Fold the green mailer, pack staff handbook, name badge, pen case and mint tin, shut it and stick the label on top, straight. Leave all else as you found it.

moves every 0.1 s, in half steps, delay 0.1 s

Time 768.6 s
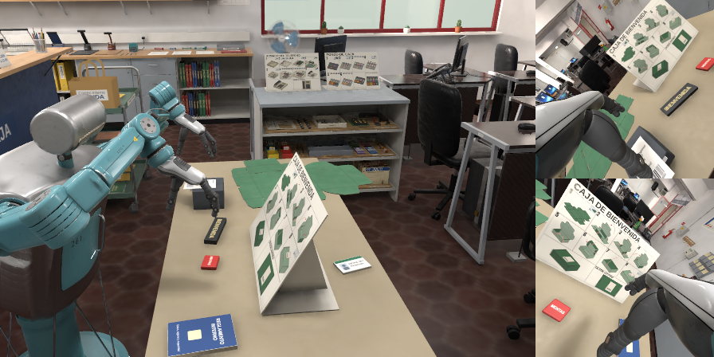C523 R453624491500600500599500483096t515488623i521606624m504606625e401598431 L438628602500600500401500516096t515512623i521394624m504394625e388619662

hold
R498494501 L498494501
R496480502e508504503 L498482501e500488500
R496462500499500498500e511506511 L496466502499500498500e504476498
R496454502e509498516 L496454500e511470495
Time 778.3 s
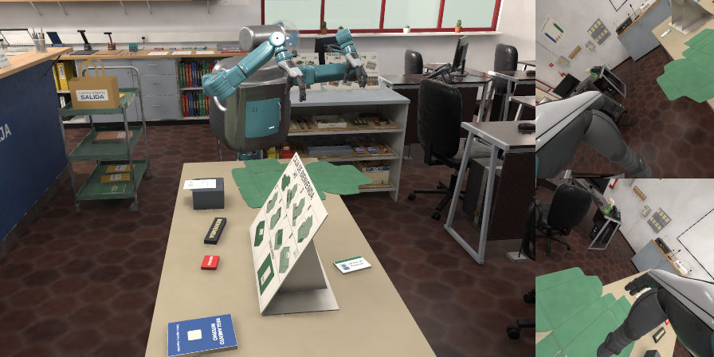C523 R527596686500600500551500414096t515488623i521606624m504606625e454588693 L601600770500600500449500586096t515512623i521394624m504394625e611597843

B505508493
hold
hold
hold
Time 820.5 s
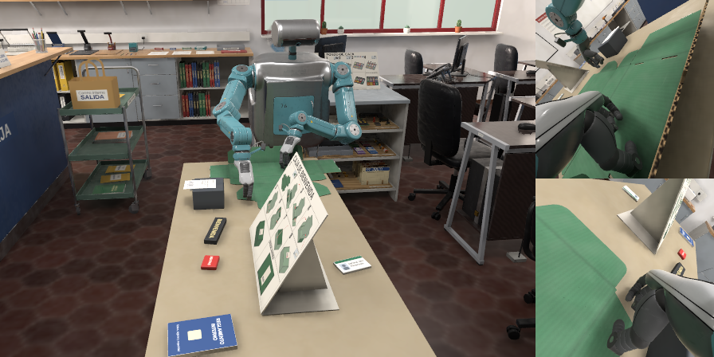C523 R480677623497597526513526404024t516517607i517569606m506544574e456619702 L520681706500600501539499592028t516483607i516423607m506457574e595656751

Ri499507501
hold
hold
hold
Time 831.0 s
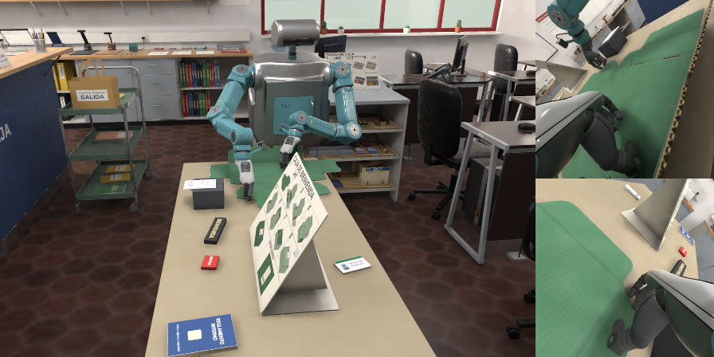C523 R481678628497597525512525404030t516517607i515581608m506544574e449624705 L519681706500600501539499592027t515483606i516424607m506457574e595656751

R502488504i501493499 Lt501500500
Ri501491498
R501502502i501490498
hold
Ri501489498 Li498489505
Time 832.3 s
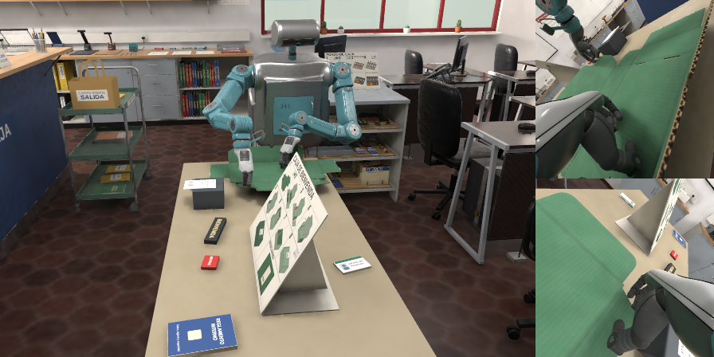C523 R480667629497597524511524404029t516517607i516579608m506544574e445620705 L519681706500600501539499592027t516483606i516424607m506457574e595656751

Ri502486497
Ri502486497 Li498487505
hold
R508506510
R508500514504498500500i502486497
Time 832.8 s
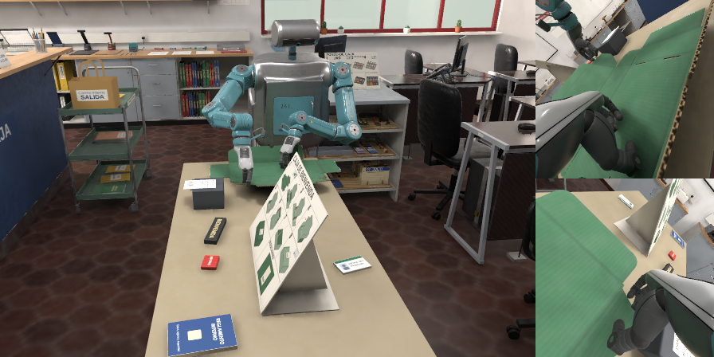C523 R480666630497597524510524404028t516517607i516578607m506544574e444620705 L519681706500600501539499592027t516483606i516424607m506457574e595656751

R510490518 Li498486505
R509486520i502485497
R509488520i502485496
R510496518
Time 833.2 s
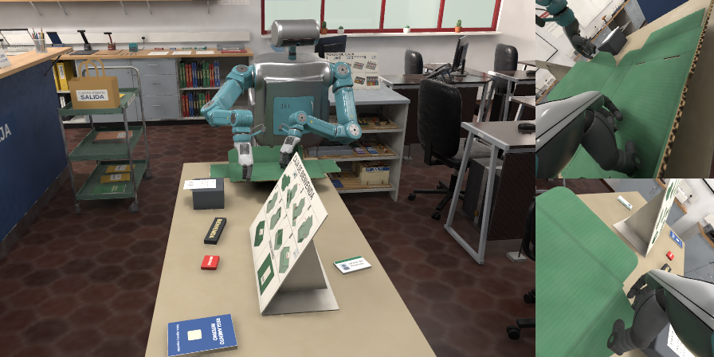C523 R480662631497597524510524403028t516517607i516578607m506544574e443619705 L519681706500600501539499592027t516483606i516424607m506457574e595656751

Ri502485496 Lt499500500
hold
Ri502489498 Li498485505
Ri501491499
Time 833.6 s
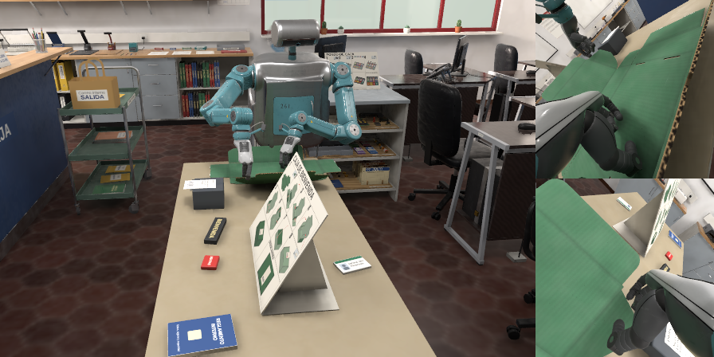C523 R480661632497597524509524403026t516517607i517572606m506544574e442619706 L519681706500600501539499592027t516483606i516424607m506457574e595656751

Ri501492499 Lt501500500
hold
R510516504i501493500
R508526499i501494500 Li498484505
R507536495
R506538493i501494499
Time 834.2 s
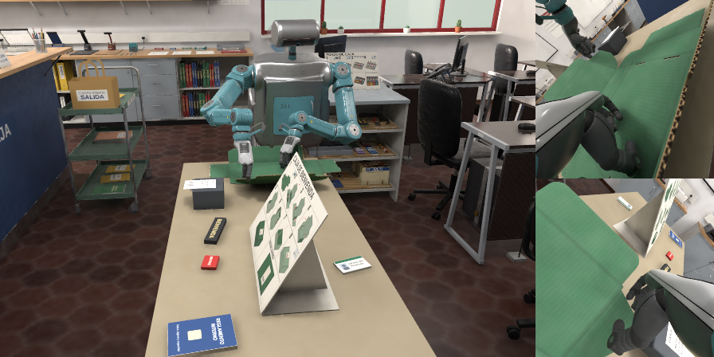C523 R480662631497597525510525404026t516517607i516574607m506544574e443619705 L519681706500600501539499592027t516483606i516424607m506457574e595656751

R503536486i501494499
R498534475
R497538471
R497550477i500499500
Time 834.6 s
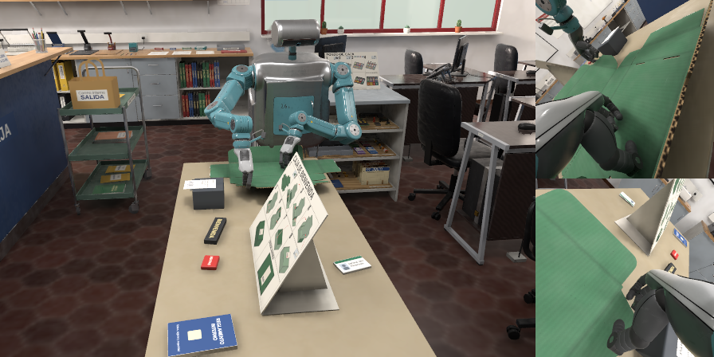C523 R480668628497597526511526404025t516517607i517572607m506544574e448620704 L520681706500600501539500592028t516483606i516423607m506457574e595656751

R497546488i499505501
R498526494i499507501
R498508496
hold
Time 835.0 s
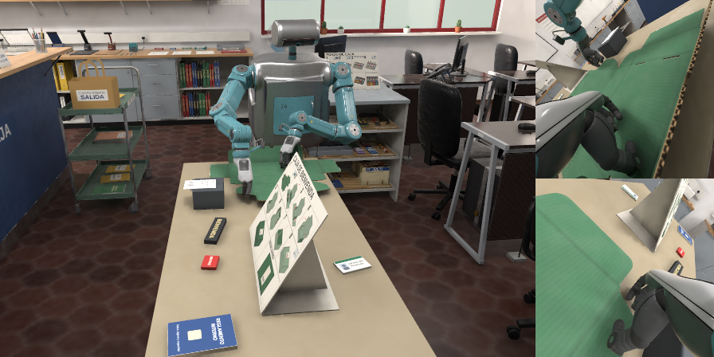C523 R480676625497597526511526404026t516517607i516574608m506544574e452621703 L520681706500600501539500592028t516483606i516423607m506457574e595656751

hold
R499514498
R500524500
R503526507
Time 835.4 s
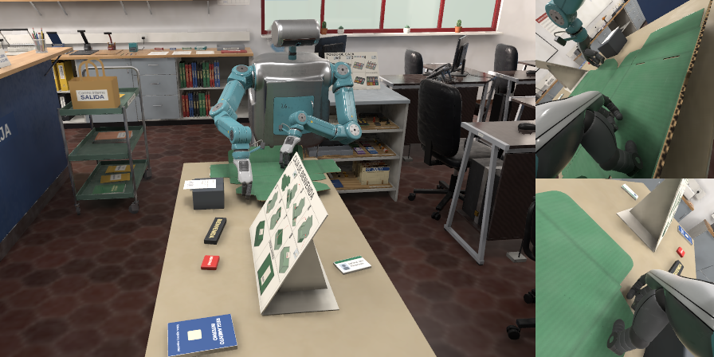C523 R479677625497597526511526404028t516517607i516576608m506544574e452621703 L520681706500600501539500592028t516483606i516423607m506457574e595656751

R504518514
R504512520
R505502522 Li498486505
R503480518
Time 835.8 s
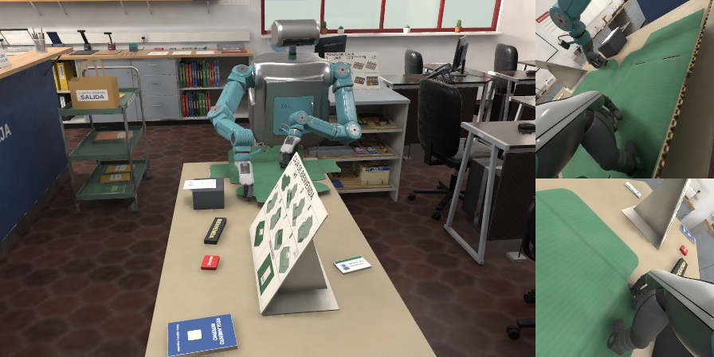C523 R481680629497597525511526404028t516517607i516576608m506544574e450624705 L520681706499600501539500592028t516483606i516423607m506457574e595656751

R503454512
R501434513
R500424520i500499499e466474501
R495416530e458472504
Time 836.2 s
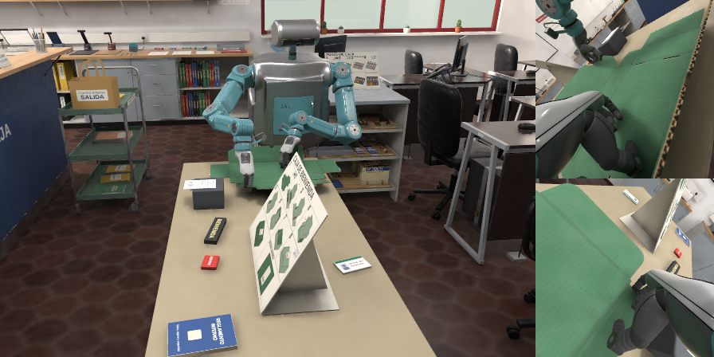C523 R481669632497597525511525404028t516517607i516578608m506544574e445623706 L520681706499600501539500592028t516483606i516423607m506457574e595656751

R496414541i500498499e458474509
R492418549502494499500
R489426552502486499500
R487438551502474499500i500496499
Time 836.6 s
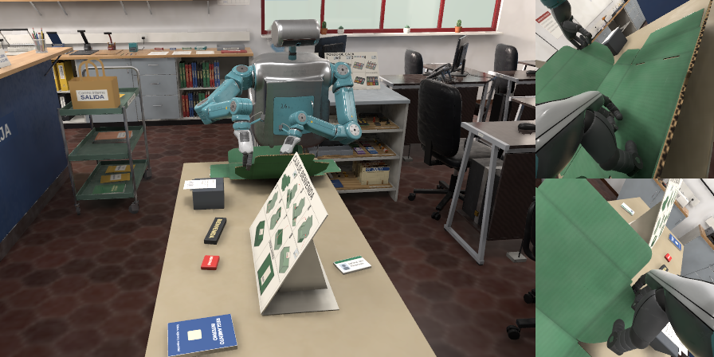C523 R479652642496597525514525404029t516517607i516578608m506544574e436618708 L520681706499600501539500592028t516483606i516423607m506457574e595656751

R486448549502466499500i501496499
R486456549502464499500m501499500
R485460552502462499500i500496499 Li497487505
R484464555501462502500i500496499
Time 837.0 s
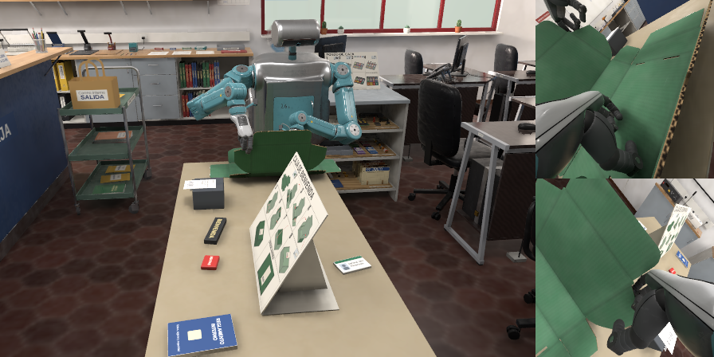C523 R477640653491597523536525410028t516517607i516577608m507543574e427614712 L520681706499600501539500592028t516483606i516423607m506457574e595656751

R484470555501462502500m500501500
R485474556502462499500m499501500
R485480558504462498500
R486484560503462501500
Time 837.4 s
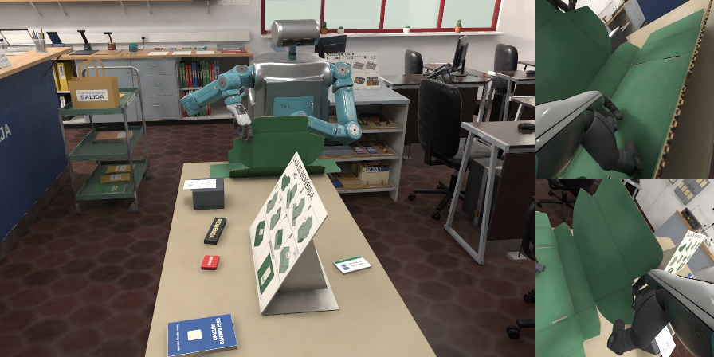C523 R473634665485597519559524423028t516517607i516577608m506544574e420612717 L519681706499600501539500592028t516483606i516423607m506457574e595656751

R487490562503462503500
R490496563503460503500
R486498560502462504500i500498499
R485504558501462502500i500499499e467482535
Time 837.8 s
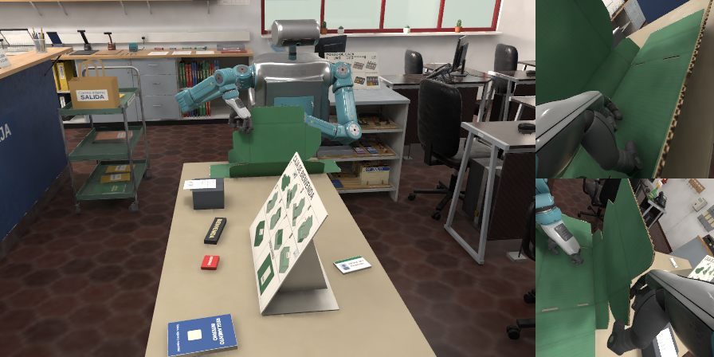C523 R470631678480597515578525443027t516517607i516574607m506544574e413610724 L519681706499600501539500592028t516483606i516423607m506457574e595656751

R485508558502462499500i500500499e465484541
R487514556500464494500
R487518551497466488500i500501500
R488522549497468484500i500501501
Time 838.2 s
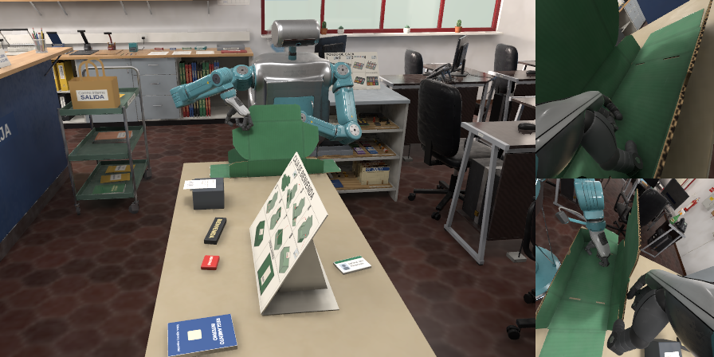C523 R467633690479597507591523465027t516517607i516575606m506544574e405607733 L519681706499600501539500592028t516483606i516423607m506457574e595656751

R489524541497472482500
R493516525498482486500
Ri500501501
hold
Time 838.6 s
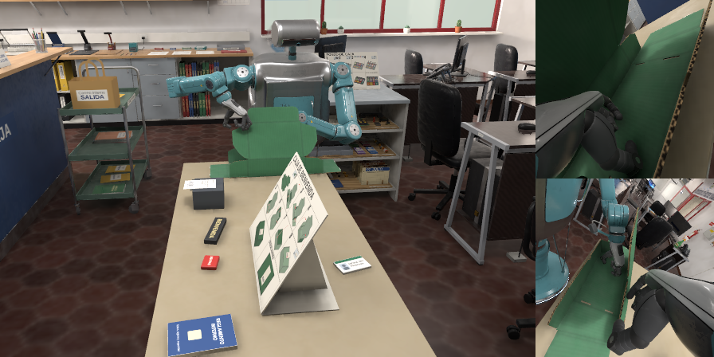C523 R466636698488599502597512480027t516517607i516576607m506544574e398600746 L519681706499600501539500592028t516483606i516423608m506457574e595656751

hold
Li498487505
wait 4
Li498488505
hold
hold
hold
Ri499501501
R501502491501502502500
R505490461500508504500i499501500
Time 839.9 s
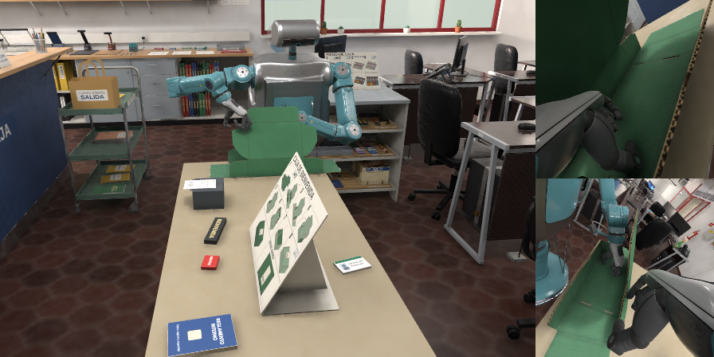C523 R466636697488599502597512480028t516517607i516577608m506544574e398600746 L519681706499600501539500592028t516483606i516423608m506457574e595656751

R509480424500516506500
R509484403502518504500
R503496399499514498500
R493510401495508489500
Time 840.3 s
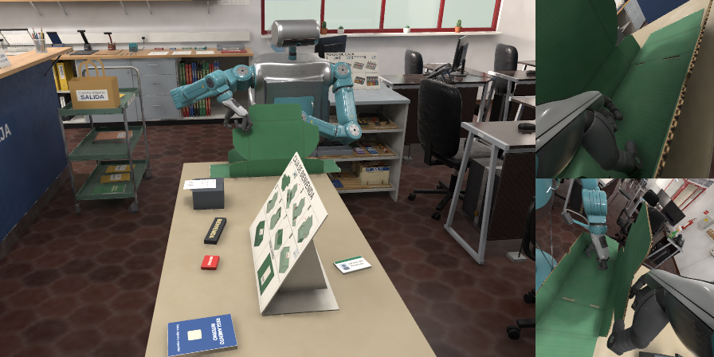C523 R468633682486599504595514471028t516517607i516578608m506544574e405609734 L519681706499600501539500592028t516483606i516423608m506457574e595656751

R480520402492504482500
R467532405492500475500i500499500
R454542411490496472500
R441550421490494472500
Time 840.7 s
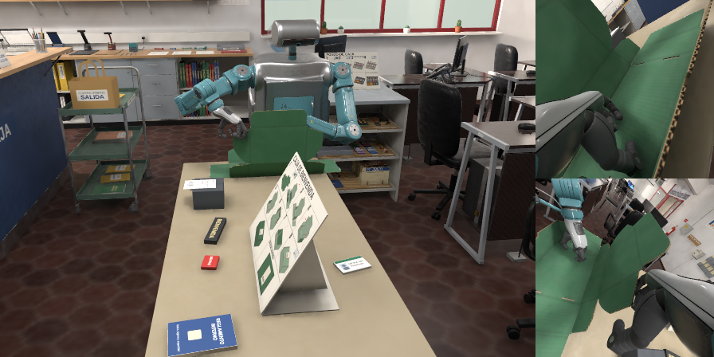C523 R463637663501600501595499469028t516517607i516577608m506544574e411614727 L519681706499600501539500592028t516483606i516423608m506457574e595656751

R435552434489492474500
R455534460492494482500 Li498488504
R482516484
hold
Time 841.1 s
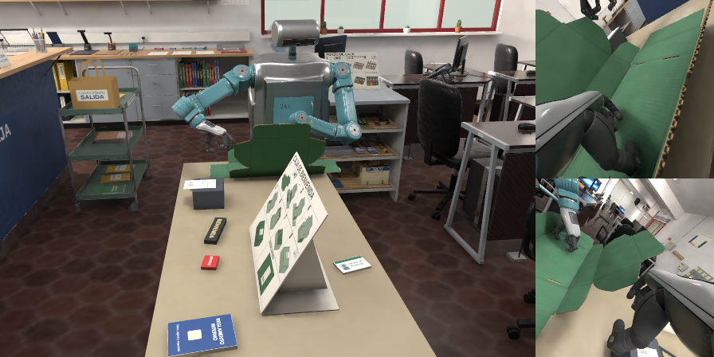C523 R454645652518598496595482474028t516517607i516577608m506544574e415618725 L519681706499600501539500592028t516483606i516423608m506457574e595656751

hold
hold
hold
R494518502504500494500t501504500i501496500
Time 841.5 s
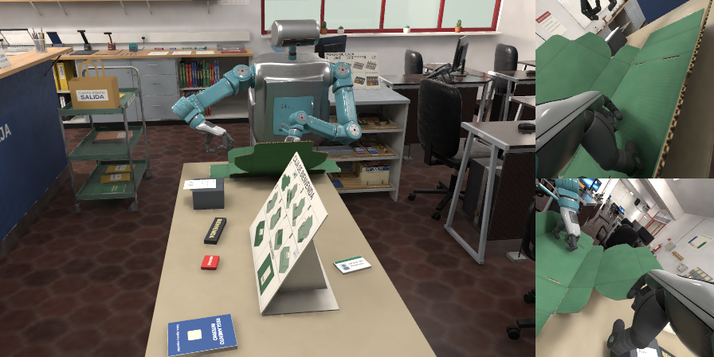C523 R454645652517598495595482474028t516517607i516577608m506544574e415619725 L519681706499600501539500592028t516483606i516423607m506457574e595656751

R490534508508502488500t501505500i501495500
R489544511509502485500i501495500
R490544508509502485500t500503500i500495500
R495544509508502484500i500495500
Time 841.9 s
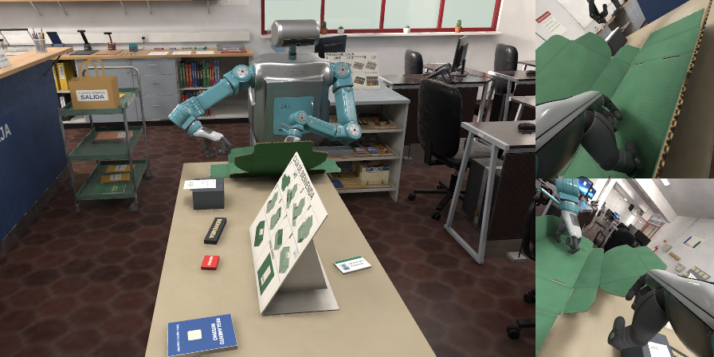C523 R453652654525597500593476472021t517522607i517572608m506544574e414621727 L519681706499600501539500592028t516483606i516423607m506457574e595656751

R496544510508502484500i500495500
R498544512509500485500t500496500i501495500e505514507
R500544511511500485500i501495500
R500544511511502485500i501495500
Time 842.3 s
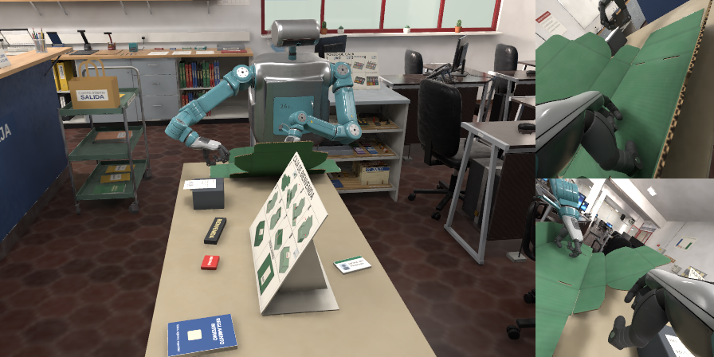C523 R453660657536593506589467469018t516521607i518566608m506544574e415625728 L519681706500600501539500592028t516483606i516423607m506457574e595656751

R503544512509502485500i500495500
R505542511509502485500i500495500
R503544512509502485500i500495500 Li498489505
R503544512508502484500i501494500
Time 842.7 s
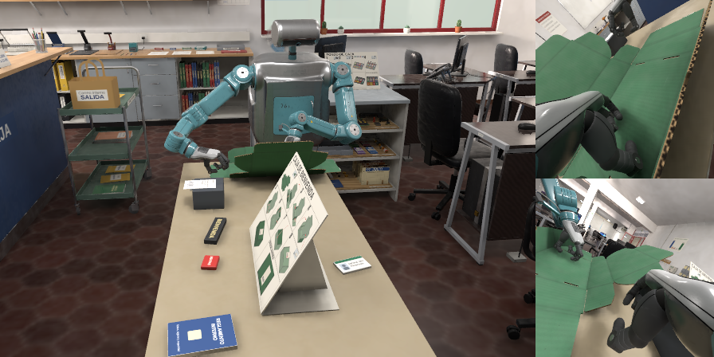C523 R454669660547588511585459466018t516519607i518560608m506544574e418629729 L519681706499600501539500592028t516483606i516423607m506457574e595656751

R505540511509500485500i501494500
R503526507507500491500i501494500
Rt500502499i500498498
Rt500509498i501493495m500500498
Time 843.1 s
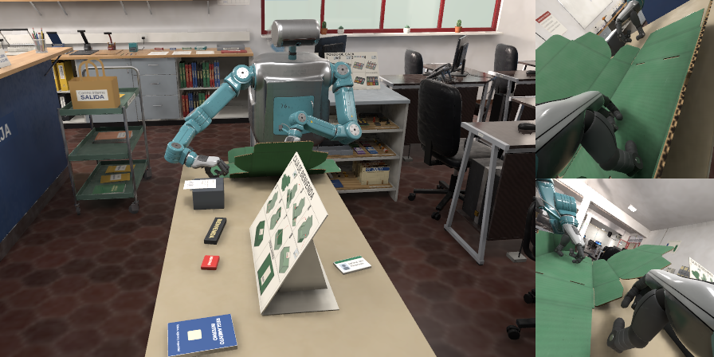C523 R455675663554583515581454463014t516519607i519553609m506544574e421633728 L519681706499600501539500592028t516483606i516423607m506457574e595656751

Rt500505500i500498500m501500500
Rt501504500m500500501
Rt501504501
Rt501505500
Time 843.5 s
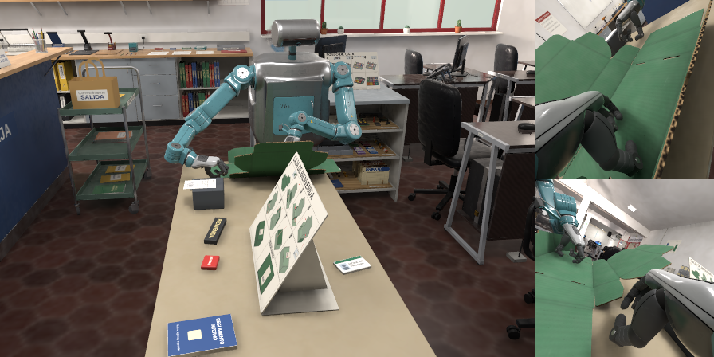C523 R455675663554583515581454463006t517526606i519551608m506543574e421633728 L519681706500600501539500592028t516483606i516423607m506457574e595656751

Rt501505500
Rt500505500
R501504497t500505500
R514516496509500501500t500505500
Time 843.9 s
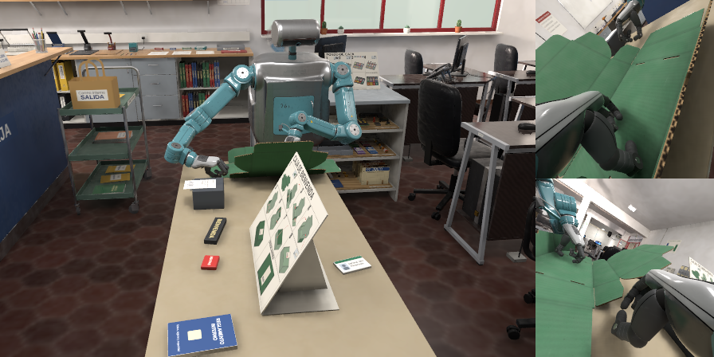C523 R455675663554583515581454463000t518532607i519551608m506543574e421633728 L519681706500600501539500592028t516483606i516423607m506457574e595656751

R529534497520500502500t500505500
R547530498519498503500t500505500
R556512505t500505500
R541490520494498500500t500505500
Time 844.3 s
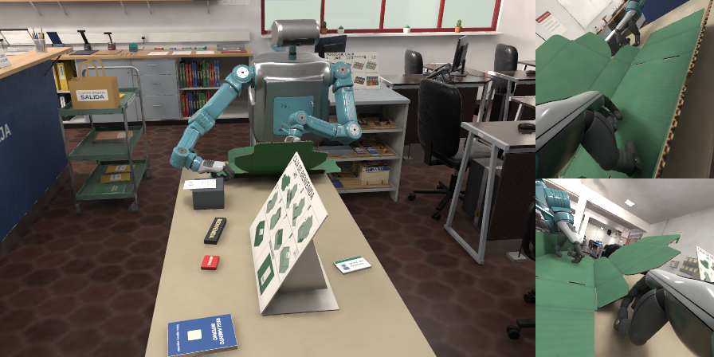C523 R462679663553582524582459459000t518538607i519551608m506543574e426635725 L519681706499600501539500592028t516483606i516423607m506457574e595656751

R517472536481496497500t500503498i500497498
R505464548472492496500m500500497e440496569
R509466553467490499500i501497498
R516472549465490500500m500500497
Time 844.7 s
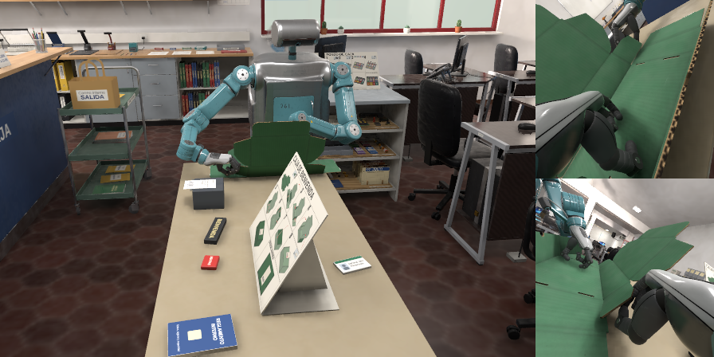C523 R466674671552584514583454469000t517540606i519551608m506544573e418636736 L519681706499600501539500592028t516483606i516423607m506457574e595656751

R526478547465490500500m500500497
R538482543470492500500i500498499m500500497
R548488536475496502500 Li498488505
R558494523480498504500i500499499
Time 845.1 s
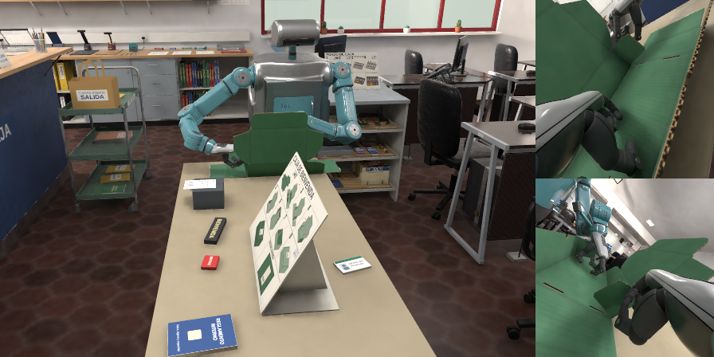C523 R472669680551586496585449485000t517539606i519551608m506544569e409635748 L519681706499600501539500592028t516483606i516423607m506457574e595656751

R564500512484500504500t500502499m500500499
R566508496484500504500
R563516484484500504500t500501499
R556526472484500504500e529524475
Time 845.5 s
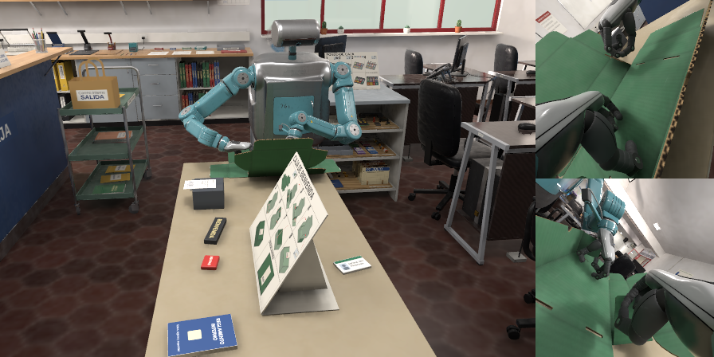C523 R485669681548587485587451492000t517539606i519551607m506544568e410637751 L519681706500600501539500592028t516483606i516423607m506457574e595656751

R547532467484500504500
R530526474
R512512488496502502500
Rt501506497i501495497
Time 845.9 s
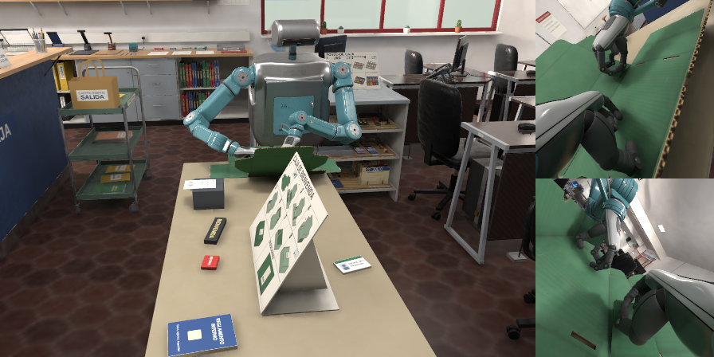C523 R494674676546586478588452496000t517539606i519551607m506544568e416642746 L519681706499600501539500592028t516483606i516423607m506457574e595656751

Rt502513492i503489492
Rt503519488i504484488m500500498
Rt503519488i504484488m500500497
Rm500500497
Rm500500497
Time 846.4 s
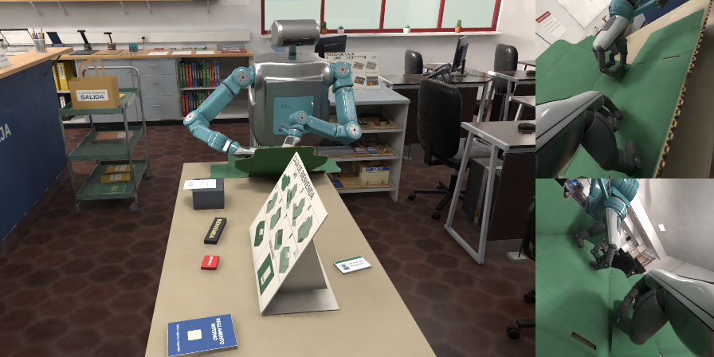C523 R494674676545586478588453495000t517541606i519550607m506544566e416642746 L519681706500600501539500592028t516483606i516423607m506457574e595656751

Rt503515490i504486490m500500497
R493496499t502511493i503490493
R474482505t501506496i501494496m500501497
R456470508t501501498i501498499
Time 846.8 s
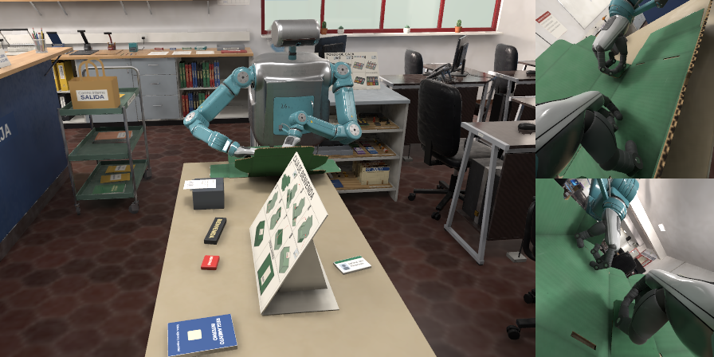C523 R493674676545586478588453495000t517541606i519550607m506544563e416641746 L519681706499600501539500592028t516483606i516423607m506457574e595656751

R446472505t500499499i500501500m500501499
R442478501m500500503
R438482496i500501500m500500504
R433492506499500498500t501502499i501498499m500499505
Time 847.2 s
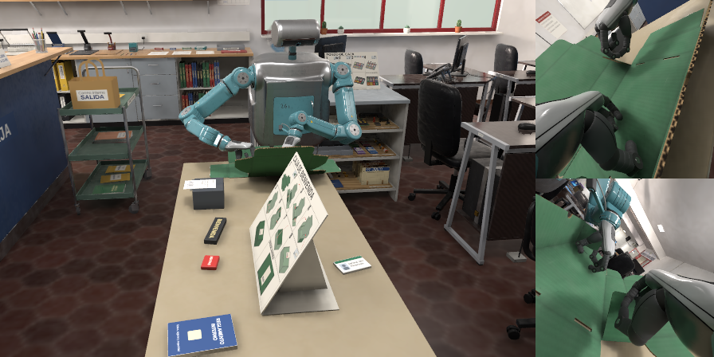C523 R483668677545586477588453495000t517539605i519551607m506545562e410636750 L519681706499600501539500592028t516483606i516423607m506457574e595656751

R427508533500504494500t501509494i502491494m500499504
R422520557500506489500t502516490i503486489m500500501
R422526568499508487500t502514491i503487490m500500497
R424528571499508487500t502510494i502492494
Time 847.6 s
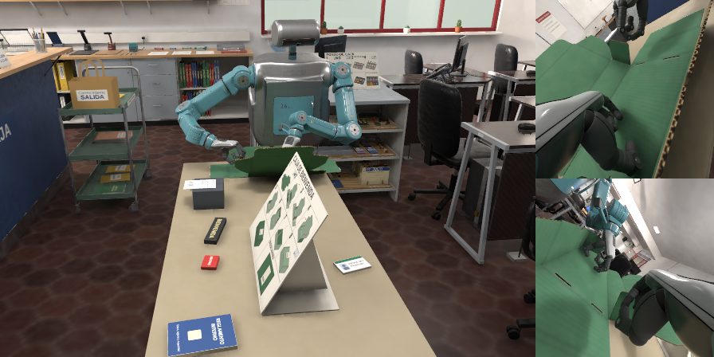C523 R468668684548584476586449493000t517540605i520550606m507544567e404632761 L519681706499600501539500592028t516483606i516423607m506457574e595656751

R425526575500508489500t501505496i501496497m500500497e501504595
R429524578500508489500t501501499i501500500m500500497e508504592
R435522582499508487500t500498500i500502501m500501498e516506589
R446522588499508487500i500502501m500501501e522504588
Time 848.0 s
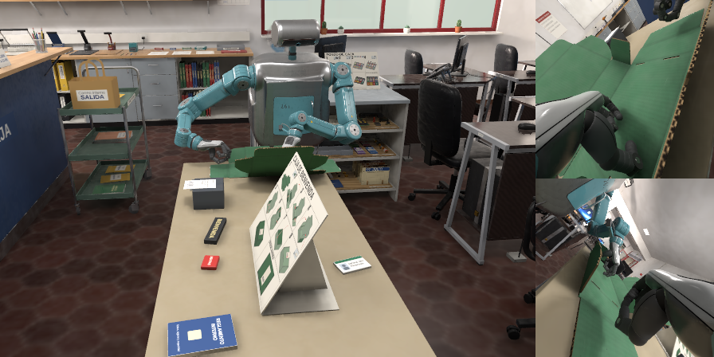C523 R452673700554579471580442489000t517540605i520550606m507544563e404633781 L519681706499600501539500592028t516483606i516423607m506457574e595656751

R467522596501506491500m500500504e527500591
R499524591500504496500t501506497i501495497m500499505e530498583
R542526565t502513493i502488492e531504563
R569526534t503518489i503484488m500501500e526510537
